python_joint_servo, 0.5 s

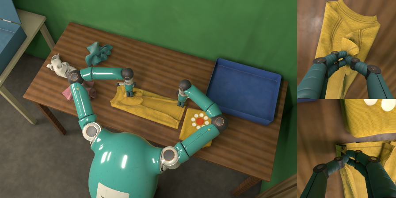R joints 127 72 -82 105 -77 88 63, 524 -182 48, 0 0 -100, -100 4 0, 0, tips 0 -3 142, 12 7 145, -12 6 145. L joints 142 73 -91 114 -69 86 87, 466 154 91, 0 1 -100, 96 29 0, 0, tips 0 5 142, 12 -6 145, -12 -6 145. Torso joints 288. Base. Camera -332 -318 1775, 42 18 -89, 34 -94 -3
right.servo_j([2.215, 1.248, -1.427, 1.824, -1.349, 1.536, 1.102])
right.gripper.move(0.000)
right.move_thumb(0.000, -0.003, 0.142)
right.move_index(0.012, 0.007, 0.145)
right.move_middle(-0.012, 0.006, 0.145)
left.servo_j([2.471, 1.268, -1.580, 1.997, -1.200, 1.503, 1.518])
left.gripper.move(0.000)
left.move_thumb(0.000, 0.005, 0.142)
left.move_index(0.012, -0.006, 0.145)
left.move_middle(-0.012, -0.006, 0.145)
torso.move(0.288)
base.move(0.000, 0.000, 0.000)

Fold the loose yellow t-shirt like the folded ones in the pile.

right.servo_j([2.193, 1.261, -1.432, 1.866, -1.364, 1.513, 1.125])
right.move_thumb(0.000, 0.013, 0.133)
right.move_index(0.012, -0.007, 0.138)
right.move_middle(-0.012, -0.008, 0.138)
left.servo_j([2.452, 1.294, -1.646, 2.128, -1.258, 1.407, 1.763])
left.move_thumb(0.000, -0.011, 0.133)
left.move_index(0.012, 0.007, 0.138)
left.move_middle(-0.012, 0.008, 0.138)
